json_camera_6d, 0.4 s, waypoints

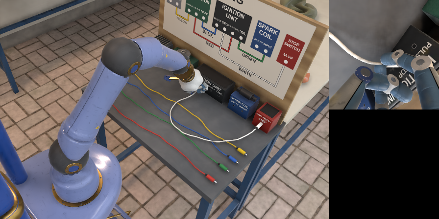R 132 -79 1283, 34 30 89, 61 -79 3, 14, tips 0 28 100, 9 -2 141, -8 -2 141. Base. Camera 910, 5 -68 -73
{"arm": {"position": [0.132, -0.079, 1.283], "rotation": [-0.718, -0.534, 0.447, 0.609, -0.792, 0.032], "gripper": 0.014, "thumb": [0.000, 0.028, 0.100], "index": [0.009, -0.002, 0.141], "middle": [-0.008, -0.002, 0.141]}, "base": [0.000, 0.000, 0.000]}

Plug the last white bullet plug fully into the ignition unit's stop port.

{"arm": {"position": [0.140, -0.085, 1.289], "rotation": [-0.717, -0.535, 0.447, 0.609, -0.792, 0.029], "gripper": 0.000, "thumb": [0.000, 0.028, 0.100], "index": [-0.004, 0.000, 0.136], "middle": [0.006, 0.001, 0.133]}, "base": [0.000, 0.000, 0.000]}
